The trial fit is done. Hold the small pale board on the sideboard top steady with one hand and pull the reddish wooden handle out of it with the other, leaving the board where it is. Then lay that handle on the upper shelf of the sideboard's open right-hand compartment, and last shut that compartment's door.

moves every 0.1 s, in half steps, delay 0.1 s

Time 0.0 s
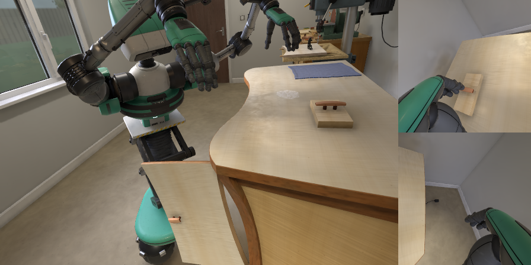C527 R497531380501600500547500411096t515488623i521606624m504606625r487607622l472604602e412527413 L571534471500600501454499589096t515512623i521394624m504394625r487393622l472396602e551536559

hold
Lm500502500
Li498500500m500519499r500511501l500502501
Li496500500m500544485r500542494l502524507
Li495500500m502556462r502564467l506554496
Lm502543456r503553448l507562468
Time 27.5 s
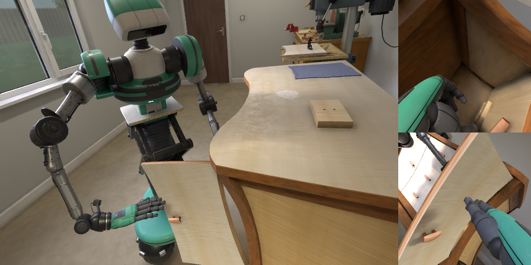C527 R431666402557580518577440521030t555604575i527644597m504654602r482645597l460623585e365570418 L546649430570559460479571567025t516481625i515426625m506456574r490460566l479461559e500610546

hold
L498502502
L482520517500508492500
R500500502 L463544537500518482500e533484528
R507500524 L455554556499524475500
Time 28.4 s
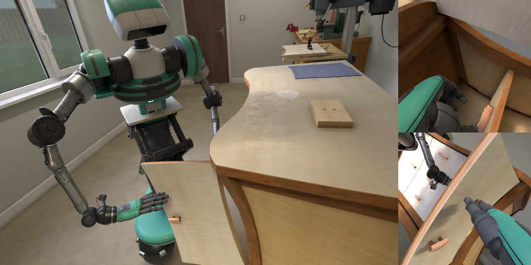C527 R435667414557580518577440522030t555604575i526644597m504654602r482645597l460623585e361569419 L535662447570543443511572568025t516481625i515426625m506456574r490460566l479461559e510604557

R557490586499488504500 L476526591499526475500e532474532
R565488578497486503500i504501499 L479522596499524475500e531472529
R572486573495484503500 L483516599499524475500
R581482563495484503500i505501499 L484512601501524476500
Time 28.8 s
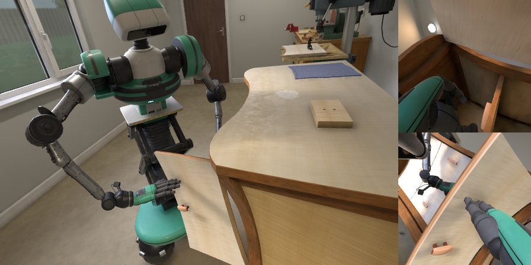C527 R447665431554582521577442528030t555604575i523644597m503654602r482645597l460623585e364569418 L529666466565530430537568563025t516481625i515426625m506456574r490460566l479461559e517598564

R587482554495484505500i504499500m503500500 L488510604501524476500t500502500i500498500
R591482544495484505500i501499501 L490506604499524475500t500507500i500492500
R597480535497484505500m505500500 L492504603499522477500t500513500i500487500
R599478526497484505500i499500500m505500500 L494502601499520477500t500517500i500484500
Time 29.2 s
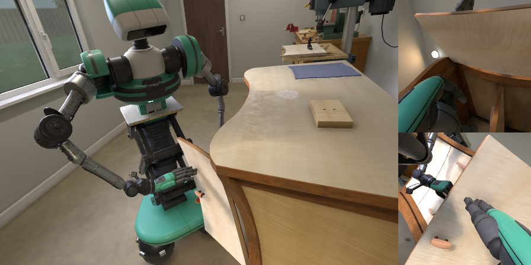C527 R466661442549584525575445538029t555604575i528643597m501653602r482645597l460623585e377569415 L525668488555520419560559554030t515484625i515421625m506456574r490460566l479461559e520592570

R601478518495486503500i499500500m506501499 L495500597499520477500t500518500i500483500
R603478508495486503500 L498498565499514485500t500517499i500484499
R603478496495484505500 L501498525t500514498i500487498
R601476487496484507500m500502498 Li500492498
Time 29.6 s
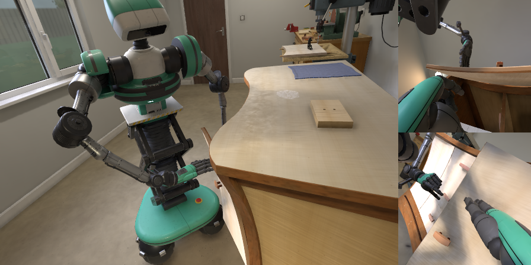C527 R486657445544585528572448546029t555604575i527644597m507653602r483644598l460623585e397567414 L523667505546513412573551546063t515506625i515400625m506456574r490460566l479461559e521590572

R598476480496486507500m498500500r499501500
R587478476495488505500m497500500r498501499
R571480476495490505500r497502498l500499501 L502500500
R552484478497492503500l499500501
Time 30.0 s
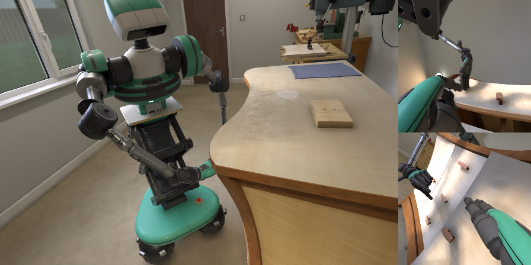C527 R505653441538587530568451555030t555604575i527644597m505653602r482644599l462621586e416564418 L524667505547513413572551546071t515512623i515395624m506456574r490460566l479461559e521590572

R539488482499494504500r500499500
R523492489l497501499
R511494494r501499500l495502497
Rr500504495l498502497
